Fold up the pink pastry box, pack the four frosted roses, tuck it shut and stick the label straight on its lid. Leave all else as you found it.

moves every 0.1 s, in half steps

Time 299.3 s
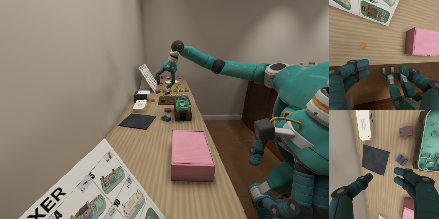C523 R502556481462593500593538499045t500468645i512529646m488529647e590534496 L549557298481596522508479598060t500539637i512461639m488462639e622513244

hold
hold
hold
R500498498
hold
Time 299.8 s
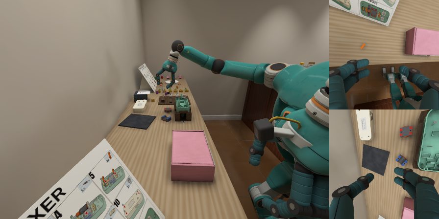C523 R502556481462593500593538499043t500469645i512530646m488530647e590534496 L549557298481596521508480598060t500539637i512461639m488462639e621513244

hold
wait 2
B501498500
B502494500
B503490500
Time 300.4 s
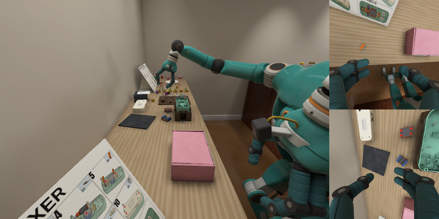C523 R502556482462593501593538499043t500469645i512530646m488530647e590534497 L548557299481596522508480598060t500539637i512461639m488462639e621513245

B505486500
B506483500
B507480500
B508478500
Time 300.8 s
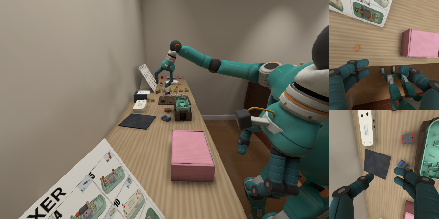C523 R499556490462593501593538499043t500469645i512530646m488530647e588534504 L546557307481596522508480598060t500539637i512461639m488462639e619513252

B509475500
B510473500
B511470500
B512468500
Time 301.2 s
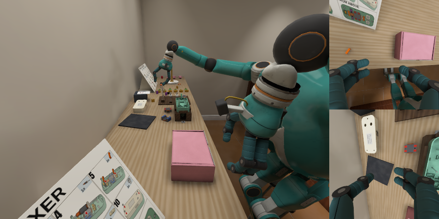C523 R495556503462593501593538499043t500469645i512530646m488530647e584534516 L542557319481596522508480598060t500539637i512461639m488462639e615513264

B512466500
B512465499
B513463499
B514462500
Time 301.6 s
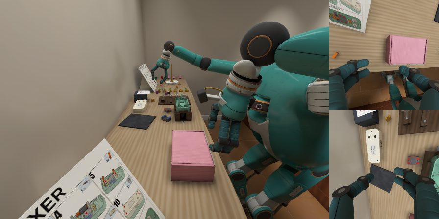C523 R490556519462593501593538499043t500469645i512530646m488530647e579534532 L537557335481596522508480598060t500539637i512461639m488462639e610513279

B514461500
B514461500
B514461500
B514461500
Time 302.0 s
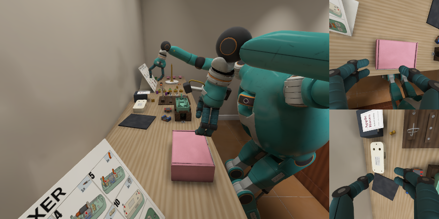C523 R485556534462593501593538499043t500469645i512530646m488530647e574534549 L532557351481596522508480598060t500539637i512461639m488462639e604513296

B514462500
B514462500
B513463500
B513465500
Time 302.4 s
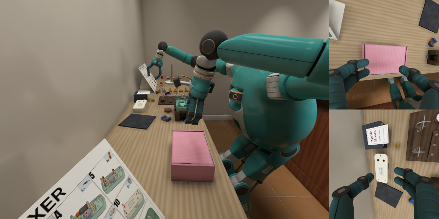C523 R479556553462593500593538499043t500469645i512530646m488530647e568534566 L525557370481596521508480598060t500539637i512461639m488462639e599513313

B512466500
B511468500
B511470500
B510472499
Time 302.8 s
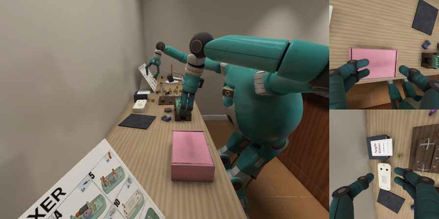C523 R475556567462593500593538499043t500469645i512530646m488530647e564534580 L521557383481596521508480598060t500539637i512461639m488462639e594513328

B509475499
B508478500
B507480500
B506483500
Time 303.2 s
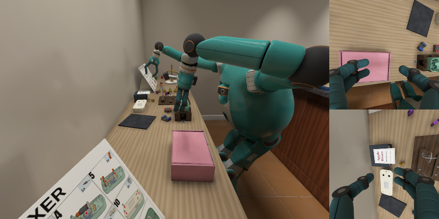C523 R472556577462593501593538499043t500469645i512530646m488530647e561534590 L518557393481596522508480598060t500539637i512461639m488462639e591513338

B505487500
B504490500
B503493500
hold
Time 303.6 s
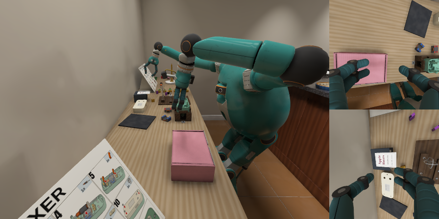C523 R471556581462593500593538499043t500469645i512530646m488530647e559534595 L516557397481596521508480598060t500539637i512461639m488462639e589513343

hold
hold
R495534497
R489570499500498500500
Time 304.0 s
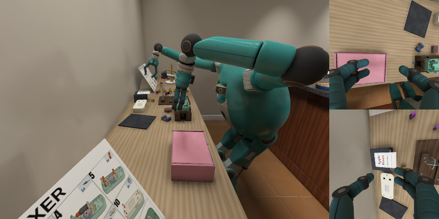C523 R470561580462593501593538499044t500469645i512530646m488530647e559535595 L517557397481596522508480598060t500539637i512461639m488462639e589513343

R485588500
R485582498500498500500
R486582495
R489576497500498500500
